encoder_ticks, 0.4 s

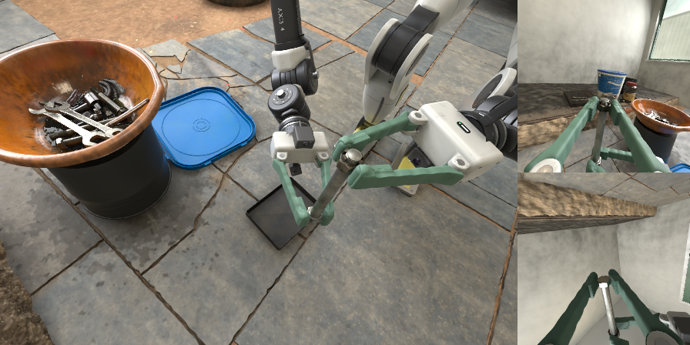R joints 67 21 -101 58 59 19 56, 588 -51 379, 72 69 4, -69 72 -1, 21. L joints 64 20 -91 93 54 -5 -156, 581 -45 520, 83 -55 3, -55 -84 -2, 23. Torso joints 127. Camera 792 -37 747, -47 -29 -83, -62 78 8
2809,2283,896,2709,2722,2263,2689,21,2779,2275,1009,3109,2666,1993,271,23,127

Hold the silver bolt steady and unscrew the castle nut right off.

2809,2283,896,2707,2724,2265,2688,0,2780,2275,1008,3109,2668,1993,266,0,128
